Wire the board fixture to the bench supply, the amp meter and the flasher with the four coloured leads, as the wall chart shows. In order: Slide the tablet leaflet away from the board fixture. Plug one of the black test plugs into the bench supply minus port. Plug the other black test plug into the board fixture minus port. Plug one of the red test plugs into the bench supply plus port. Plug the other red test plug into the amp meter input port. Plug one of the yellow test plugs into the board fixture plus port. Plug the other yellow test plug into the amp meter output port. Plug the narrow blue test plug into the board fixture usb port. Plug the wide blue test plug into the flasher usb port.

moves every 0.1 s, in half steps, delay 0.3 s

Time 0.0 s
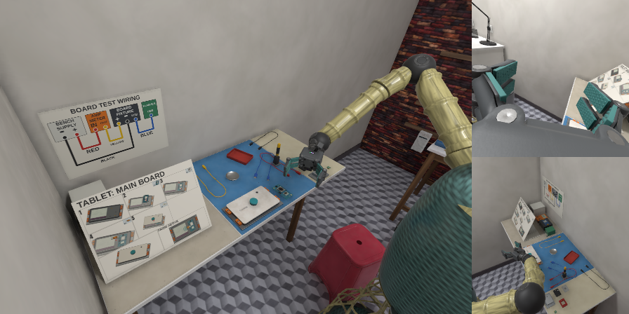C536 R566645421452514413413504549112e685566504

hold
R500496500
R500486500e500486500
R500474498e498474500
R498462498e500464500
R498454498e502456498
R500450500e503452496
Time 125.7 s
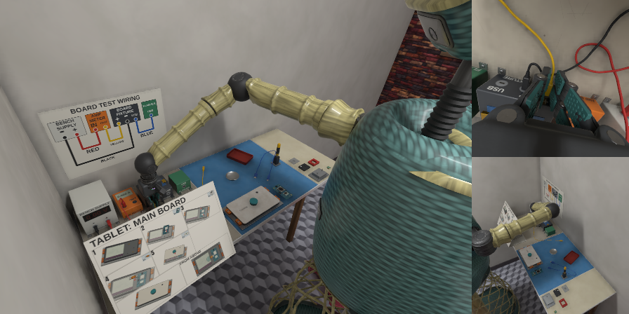C536 R418703433494600506424499435011e508589492

R502498498502500498518
hold
hold
hold
R502496498
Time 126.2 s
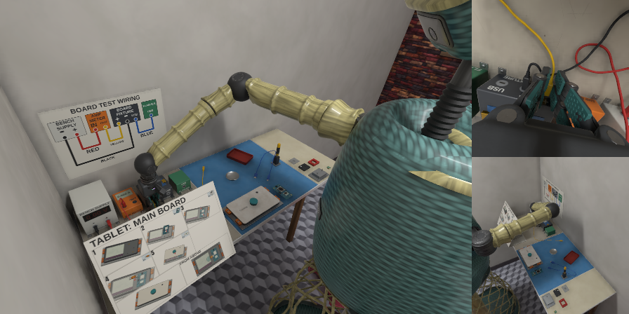C536 R418703433495600507424500435019e508589491

R502490498
R505476497500502502500
R511462496499502506500
R519454508501504515500
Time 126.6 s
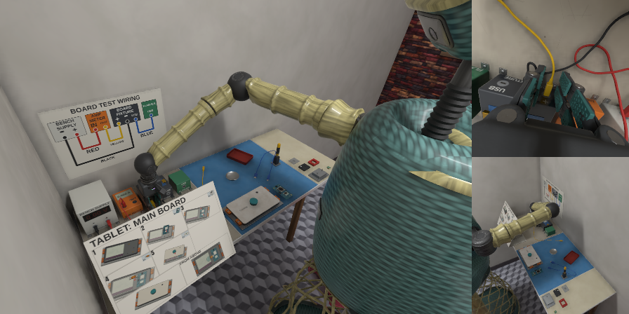C536 R419702433495600507424500435029e508588491

R526452524503508527500
R532458543502512539500e577476573
R538470565502514551500e597488585
R545478579502518551500e599480577
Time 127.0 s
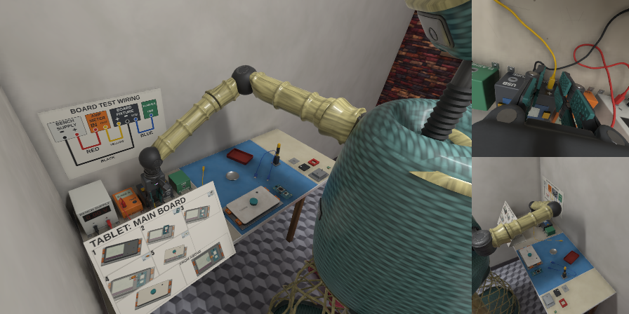C536 R422694434486599508423494437029e512583495

R550484586500520541500e595490566
R552488588501520527500e597512565
R555494593499522514500
R556500597496524507500
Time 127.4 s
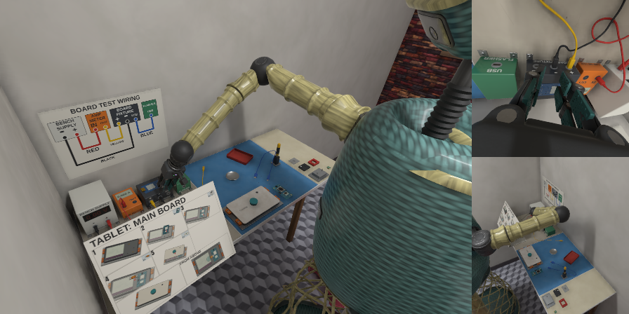C536 R431687449454588513422467446029e531578511

R556510597498524502500
R556514595495524493500e573510531
R555518593493524484500e564506525
R553524590489524473500e544498515
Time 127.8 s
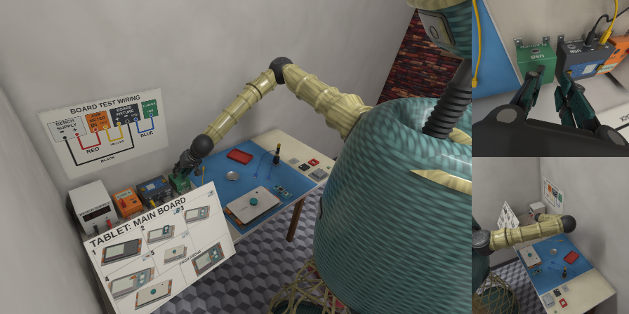C536 R443687470447583520418458461029e552580524

R552530586484524460500e523492507
R547532573479522453500
R539532559479518453500
R528534542483512462500
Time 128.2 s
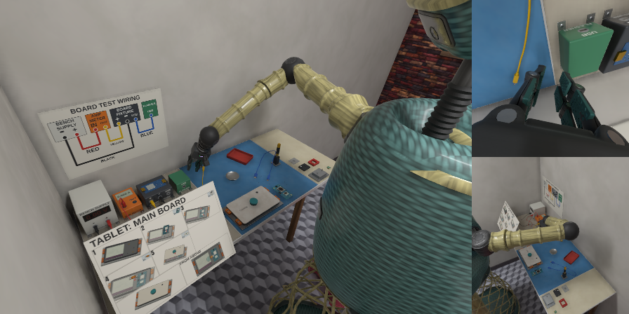C536 R455692491465591522407469479029e566581530

R517534526489508473500
R510528512495506485500
R504518503
R502510500
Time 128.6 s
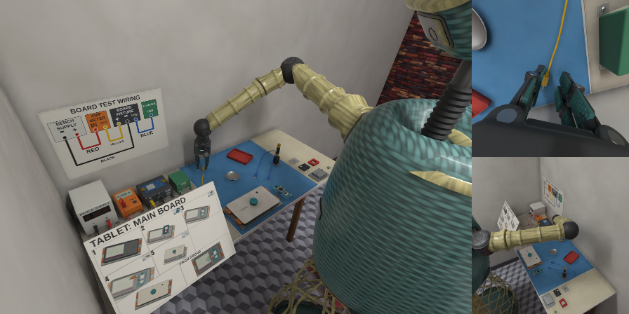C536 R463699503496599511400496493029e565581530

hold
R498500498
hold
hold
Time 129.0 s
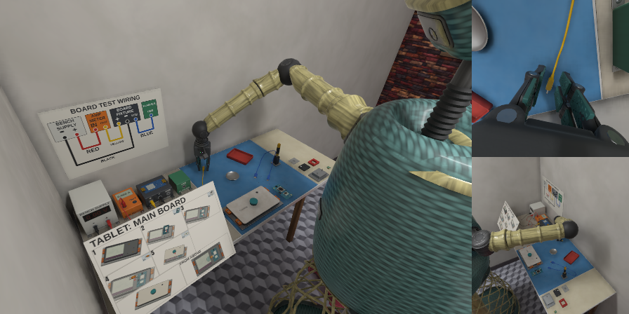C536 R464703504500600509400501495029e562582529

hold
R500500498
R496506497
R495508497
R496510497
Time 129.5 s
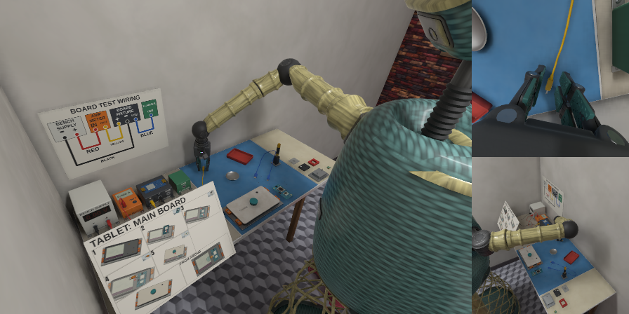C536 R464703504500600509400501495029e561582528

R500510498
R502510498
R500510498
R500510500
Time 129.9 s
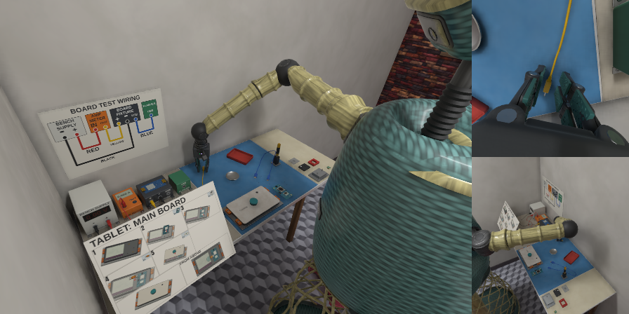C536 R463705504500600509400501495029e560583528

R500510500
R500510498
R500510498
R500498498
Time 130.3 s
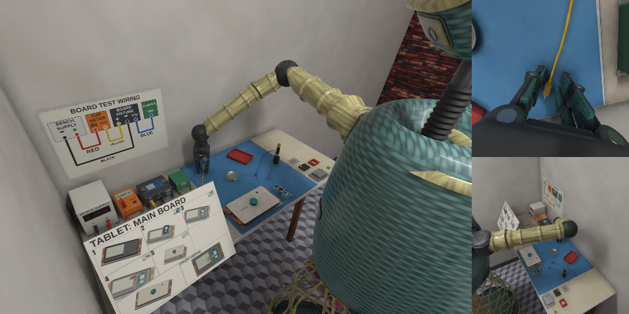C536 R463708504500600509400501495029e559584528

hold
hold
hold
hold
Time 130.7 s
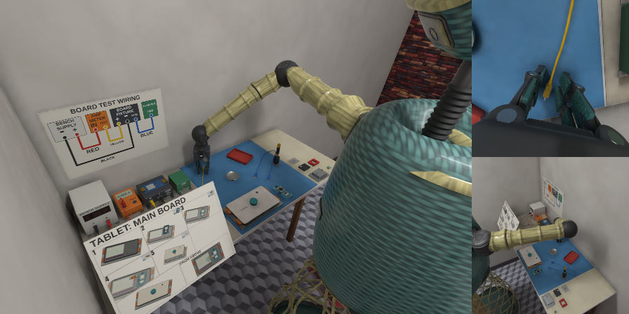C536 R463708504500600509400500495029e559584528

hold
R500500500500500500471
hold
hold
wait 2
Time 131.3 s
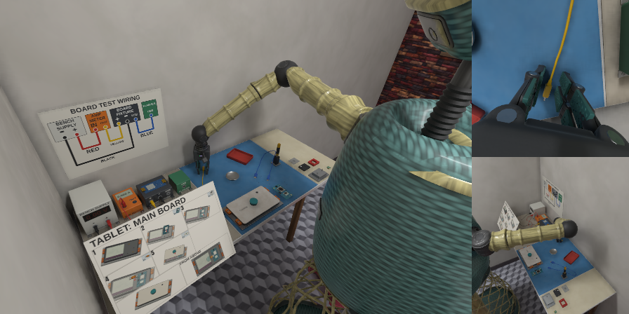C536 R463708504500600509400500495029e559584527

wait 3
R500490498
R499482496
R498470491501504504500
R498458481502512509500
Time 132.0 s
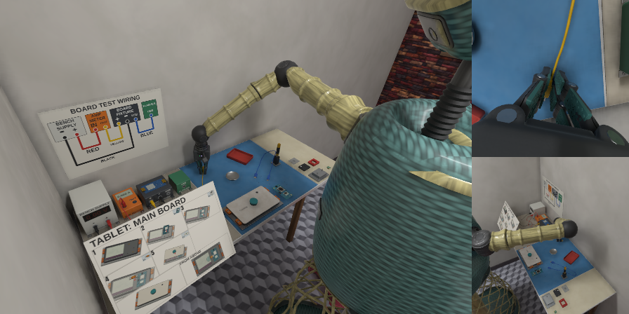C536 R463709504500600509400501495011e559584527

R495446464503524515500
R491440451503532523500
R488438438502540531500
R486440428499548535500e521494506
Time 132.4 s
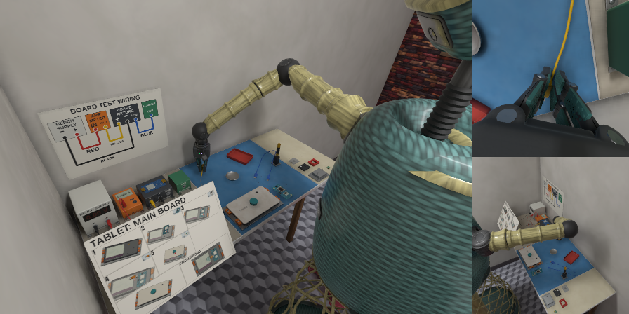C536 R463702502497599510400497499011e561582528

R485440423496550538500e517500506
R485444423492548539500e513504505
R482446425488546540500
R480450427483546542500
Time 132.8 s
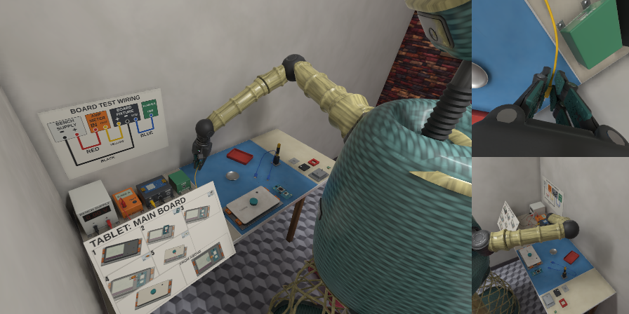C536 R460691491482597514405479524011e566578530

R470460427478546538500
R459470430476544536500
R446484434476544536500
R435494438480542539500e433544476
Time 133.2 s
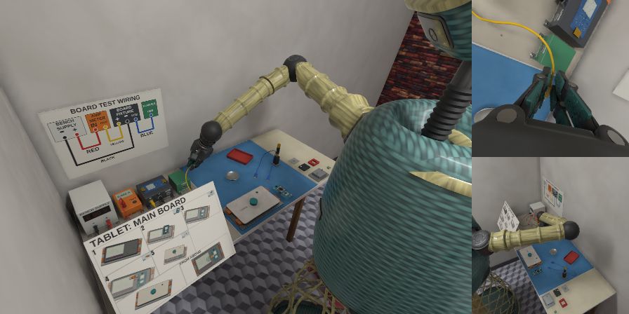C536 R456677473457588519435455561011e568579530

R428500443483540544500
R428504445486540548500
R428506445487538553500
R428508445489536555500
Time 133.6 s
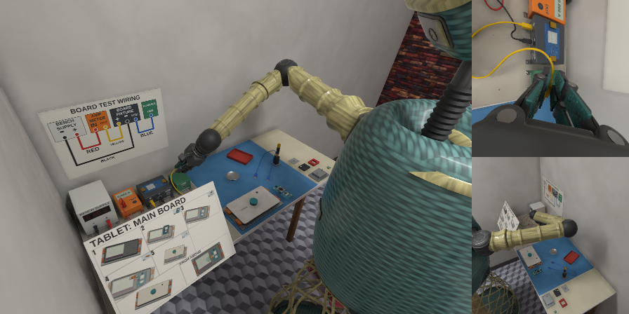C536 R445672458441577522473455585011e556585526

R428508445489534557500
R426508444487530556500
R428510445487526556500
R431512449489522555500
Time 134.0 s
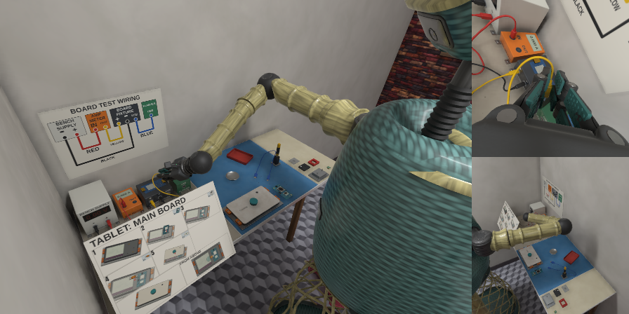C536 R429673446424554535515462591011e538598517

R435518460490516549500
R440524474492512539500
R453528489495508525500
R465532501497504514500
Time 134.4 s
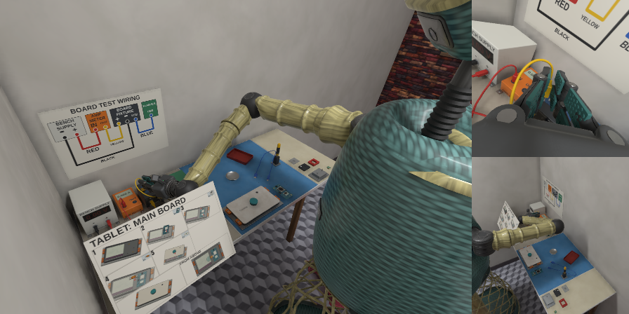C536 R412675434415525547545485588011e521616501

R478530506
R489528506
R497520505
R500512502
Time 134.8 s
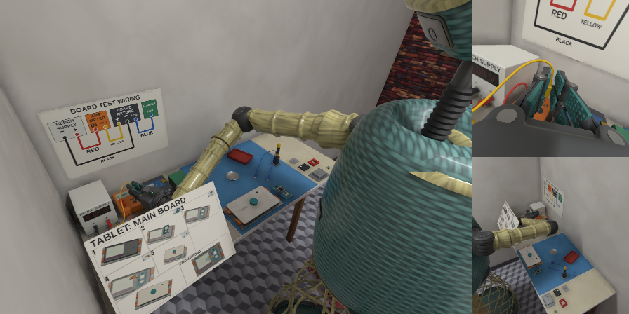C536 R402680431415509552552500585011e513626491

hold
hold
R500500500
hold
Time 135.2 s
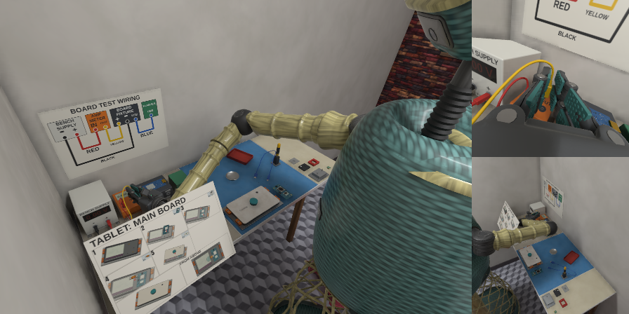C536 R400685432415509552552500585011e513628489

hold
hold
hold
R500502500
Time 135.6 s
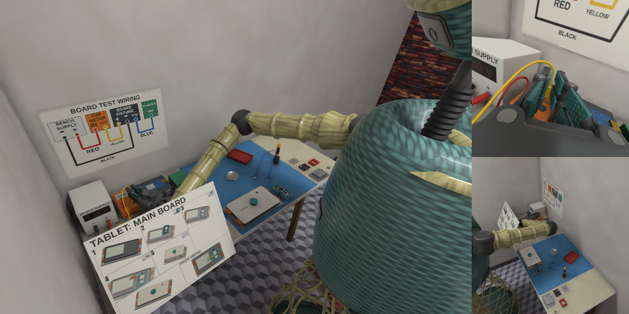C536 R400685432415509552552500585011e513628489

R500506500
R502510500
R502510502
R500510502
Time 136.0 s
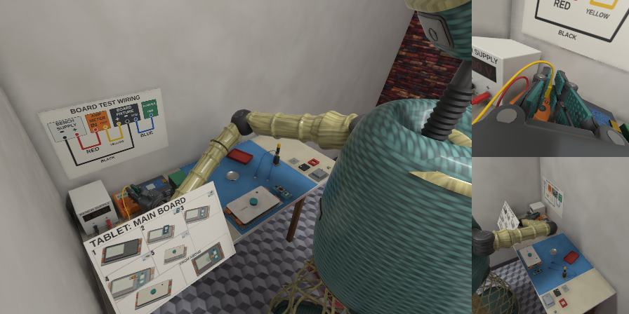C536 R400685432415509552552500585011e513628489

R500512502e504514499
R502512500
R502510500
R500508500
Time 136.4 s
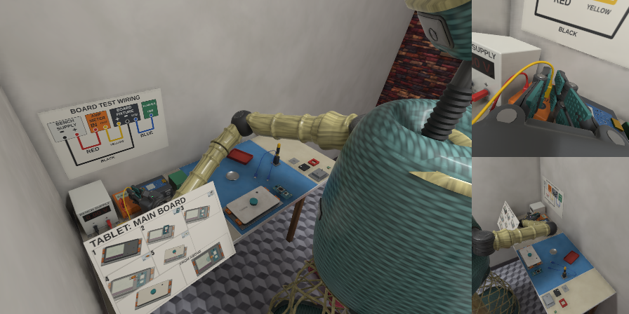C536 R400687432415509552552500585011e513629489

R500510498
R500512498
R498512500
R500512502
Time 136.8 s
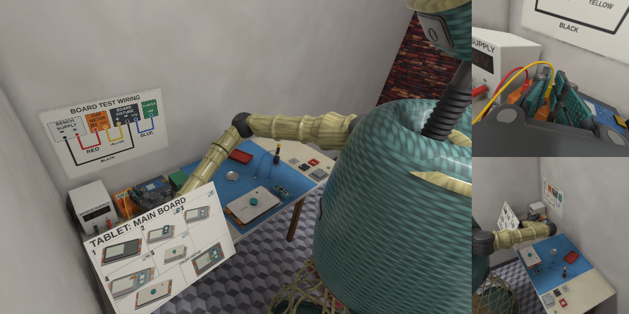C536 R400690433415509552552500585011e514632489

R500514502
R500518502
R500516502
R498520502
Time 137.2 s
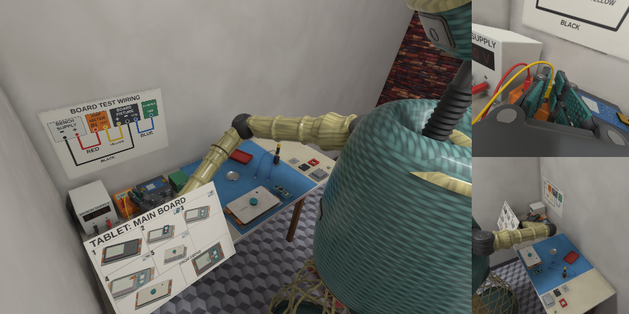C536 R400692432415509552552500585011e514633488

R498524502
R498524502
hold
hold
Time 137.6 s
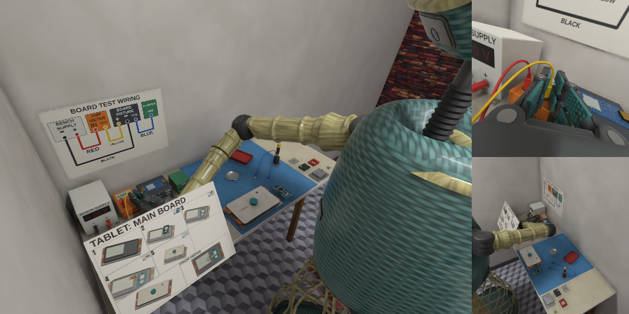C536 R400693432415508552552500585011e513634487

R500508502
R500498502
R500496502
hold
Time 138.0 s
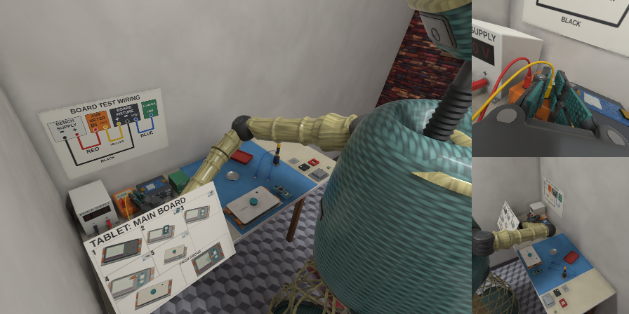C536 R400694432415507552553500585011e513634487

hold
R500498498
hold
hold
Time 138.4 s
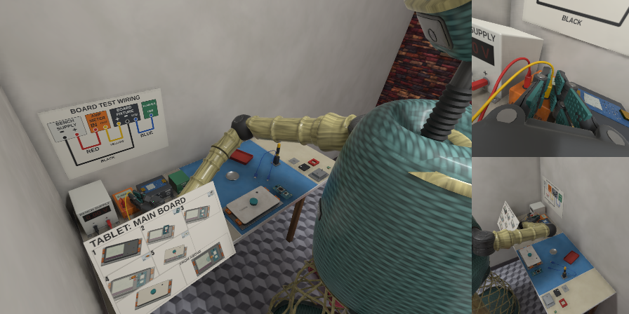C536 R400694432415509552552500585011e514634488

hold
R502498500500500500518
hold
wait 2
R502500498
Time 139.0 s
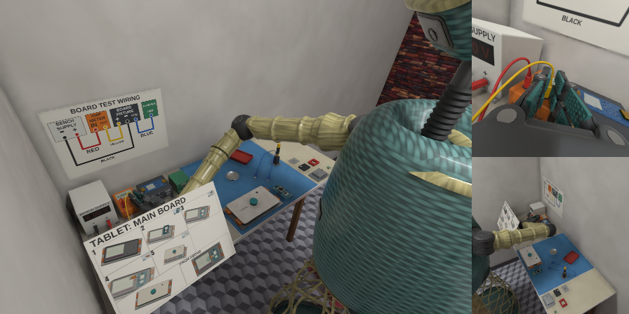C536 R400694432415509552552500585014e514633487

R507500497497500495500
R514496493494500489500
R526492485488500479500
R535486480480500467500
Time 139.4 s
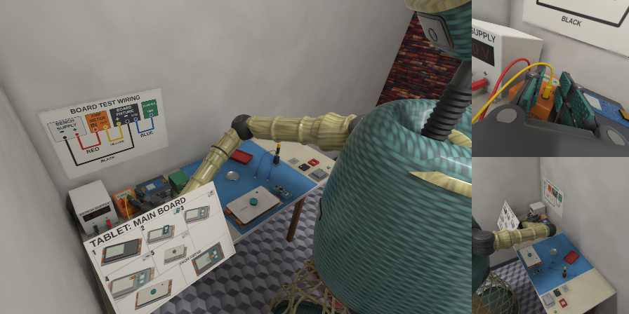C536 R401694432415510552552500585029e514633487

R537476479474502456500
R539464479470502449500
R541452480465500450500
R547444491464500456500
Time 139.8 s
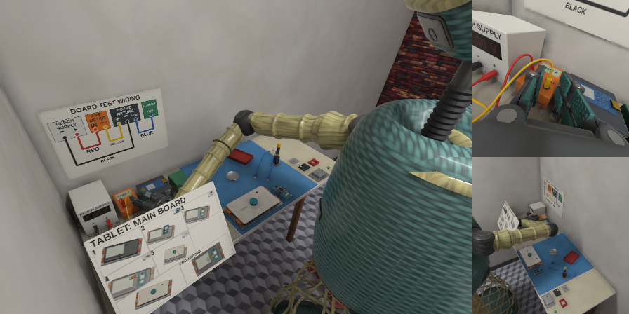C536 R407692429419532550552500585029e516630491

R558452508462502464500
R571470524460506476500
R582488539460512488500e592502572
R592502549462516494500
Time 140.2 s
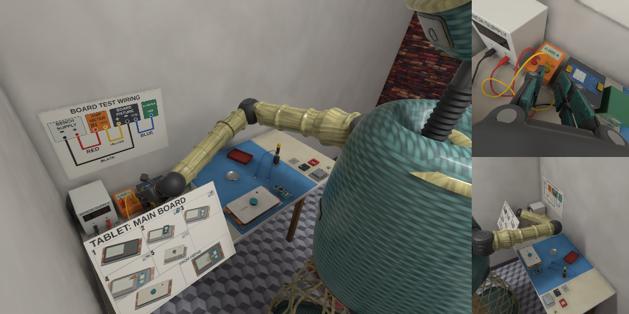C536 R416682426437568537553503585029e520619499

R597510554466516497500
R599510557471518500500
R599512555477522502500
R597512554484524501500e609498548
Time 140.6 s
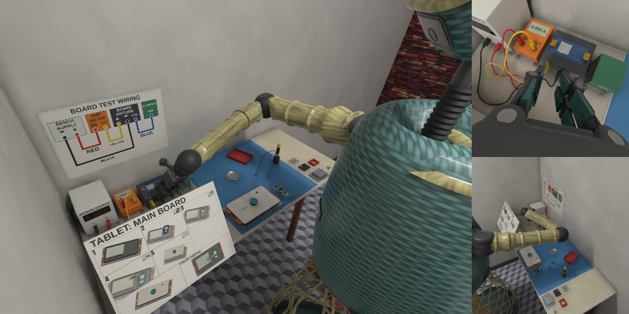C536 R435680435445581520561522576029e538618514

R597512556488524498500e602496539
R599512557489524496500
R599512557491526494500
R599514557493526493500
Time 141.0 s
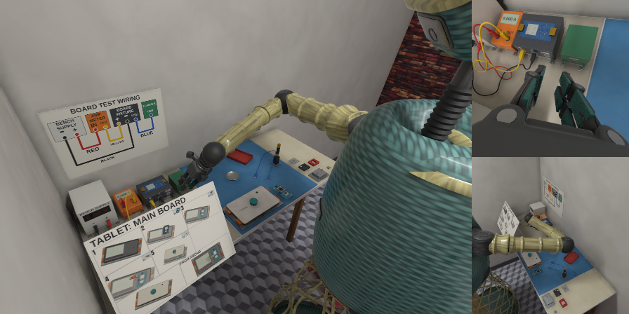C536 R457683447447584516572534561029e562617526

R599512557493526493500
R599512557491528492500
R599514557494528491500
R599514555494528491500
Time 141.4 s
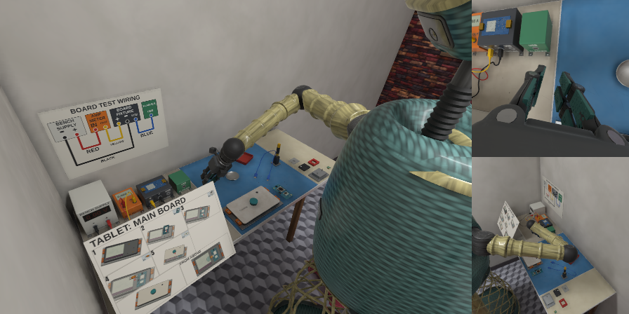C536 R479685460454587519583534544029e584613533

R599514555493528493500
R599514557493526493500
R597514554492526490500
R597512554488528487500
